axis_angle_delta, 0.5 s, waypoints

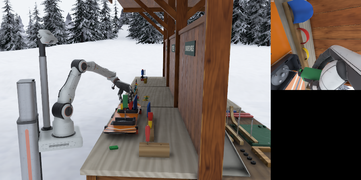R 577 178 235, -22 -69 -69, 96 -27 -4, 36, tips 20 36 176, 29 93 178, 6 94 178, -17 93 173, -39 92 155. Base. Camera 46 -1780 677, 30 94 -17, 95 -30 0

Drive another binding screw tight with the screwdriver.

position: 0.3 -0.5 -0.4; rotation: -0.54 -0.84 0.01 0.5; gripper: 2.1; thumb: -0.5 3.0 -1.0; index: 0.0 -1.6 -0.4; middle: 0.0 -0.8 -0.3; ring: 0.0 -0.4 -0.1; little: 0.2 -0.2 -0.1
base: 0.0 0.0 0.0
